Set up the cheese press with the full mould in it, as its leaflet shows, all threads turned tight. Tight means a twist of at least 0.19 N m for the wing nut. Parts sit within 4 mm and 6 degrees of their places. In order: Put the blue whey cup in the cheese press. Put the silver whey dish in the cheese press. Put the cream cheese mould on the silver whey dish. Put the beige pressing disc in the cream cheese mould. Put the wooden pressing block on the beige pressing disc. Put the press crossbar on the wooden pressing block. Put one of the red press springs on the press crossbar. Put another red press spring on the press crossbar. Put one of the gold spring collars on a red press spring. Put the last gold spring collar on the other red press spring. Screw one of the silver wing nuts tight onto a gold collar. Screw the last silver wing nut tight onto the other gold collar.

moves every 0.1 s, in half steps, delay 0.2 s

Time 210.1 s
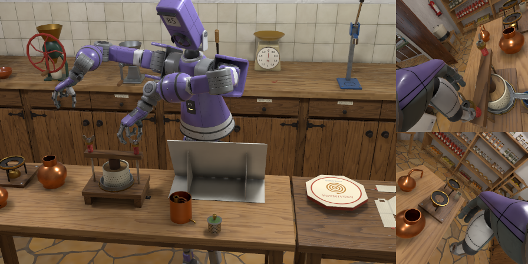C525 R345691741499600502400499503054t515512624i524581626m506581625r490540566e379650814 L429704675499600500588501548052t520486625i524419625m506419625r490460566e518637659

L488500464
L487502471t488497500
L489500474t486492500
L490500476t484487500
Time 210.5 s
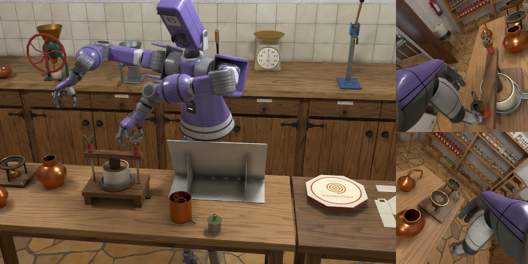C525 R345691741499600502400499503054t515512624i524581626m506581625r490540566e379650814 L428704670499600500588500548066t528500624i524419625m506419625r490460566e520638658

L490500478t481483500
Lt480480500
Lt479477499
Lt479474498
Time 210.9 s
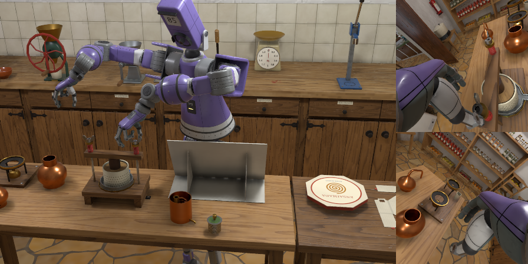C525 R346691741499600502400499503054t515512624i524581626m506581625r490540566e379650814 L427704670500600500588500548068t528502624i524419625m506419625r490460566e519638658

Lt479472497
Lt479469497
Lt479468496
L490500476t479466495
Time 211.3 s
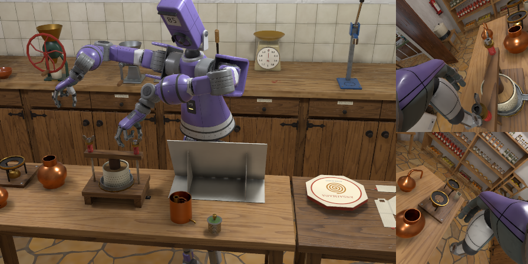C525 R346691741499600502400499503054t515512624i524581626m506581625r490540566e379650814 L427704670500600501588500548066t525500624i524419625m506419625r490460566e519639658

L489500474t479464495
L488500473t479462494
Lt479460493
Lt480458492
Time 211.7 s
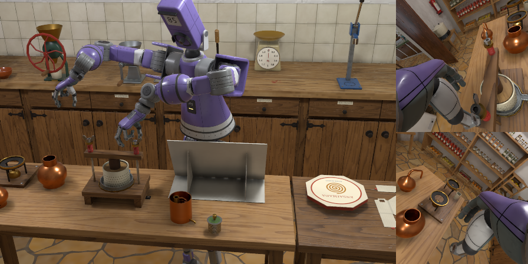C525 R346691741499600501400499503054t515512624i524581626m506581625r490540566e379650814 L427704671500600501587500549065t523500624i524419625m506419625r490460566e518639658

Lt480456491
Lt481455491
L492498473t481455490
L504498489
L513496505t482456490
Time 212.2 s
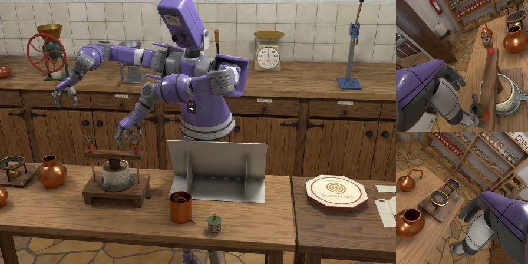C525 R346691742499600501400499503054t515512624i524581626m506581625r490540566e379650814 L427704671500600501587500549064t521498624i524419625m506419625r490460566e518638658

L510492509
L501488506e502486504
L494486496t489473491
L492488491t491478492
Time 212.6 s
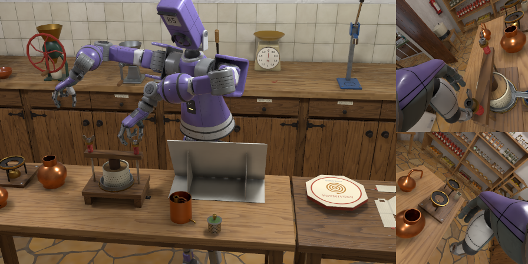C525 R346691741499600502400499503054t515512624i524581626m506581625r490540566e379650814 L430704675500600501587500549047t513481623i524419625m506419625r490460566e520638658

Lt492483494
Lt493485495
Lt493488496
L494490485t494490497
L494474487t494492497
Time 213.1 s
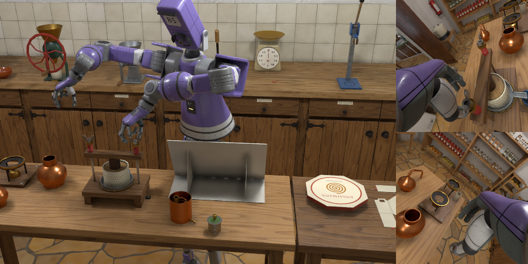C525 R346691741499600502400499503054t515512624i524581626m506581625r490540566e379650814 L430703676500600500588500548041t511475623i524419625m506419625r490460566e519637659

L500456485t494494498
L526450469t494497499
L553456457t503509502
L576472445t508515503e595498498
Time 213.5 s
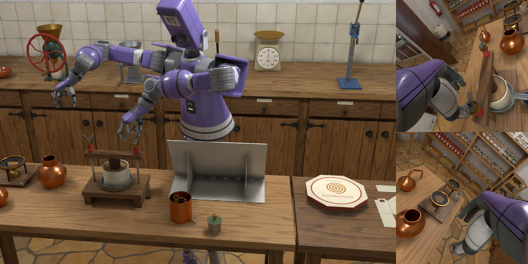C525 R345691741499600502400499503054t515512624i524581626m506581625r490540566e379650814 L429699675499600500588501548038t508472622i524419625m506419625r490460566e520635659

L587484440t508514502e604506503
L591492434e608516507
L588492436e604522514
L585496439e592530516
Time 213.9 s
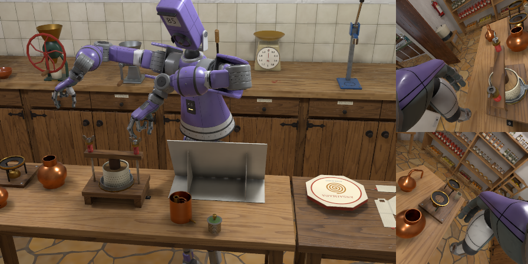C525 R345692740499600502400499503054t515512624i524581626m506581625r490540566e379650814 L443693664499600500588501548050t513484624i524419625m506419625r490460566e539634659

L581496441e583528520
L566500452e565522520
L545498467
L523498483
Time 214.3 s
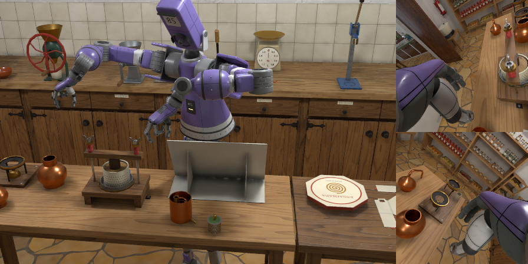C525 R345691740499600502400499503054t515512624i524581626m506581625r490540566e379650814 L461691651499600500588501548053t515487624i524419625m506419625r490460566e559640662

L508502492
hold
hold
hold
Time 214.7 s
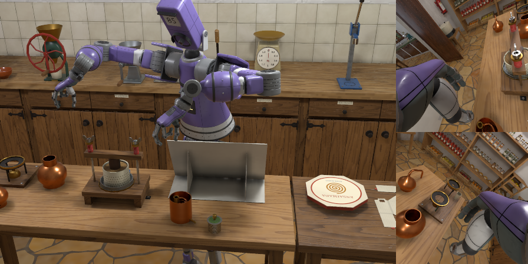C525 R345691741499600502400499503054t515512624i524581626m506581625r490540566e379650814 L467691647499600500588501547053t515487624i524419625m506419625r490460566e564642664

hold
hold
hold
hold
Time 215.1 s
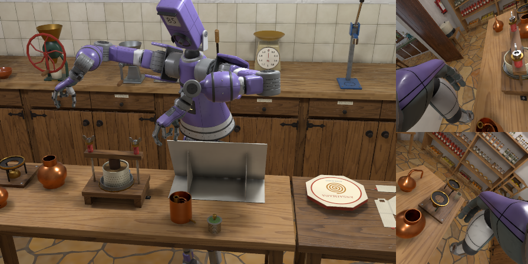C525 R345691740499600502400499503054t515512624i524581626m506581625r490540566e379650814 L467691647499600500588501548053t515487624i524419625m506419625r490460566e564642664

hold
hold
hold
hold
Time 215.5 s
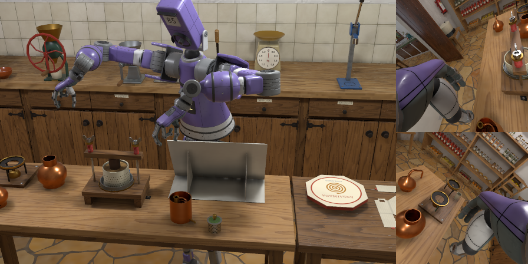C525 R345691740499600502400499503054t515512624i524581626m506581625r490540566e379650814 L467691647499600500588501548053t515487624i524419625m506419625r490460566e564642664

done
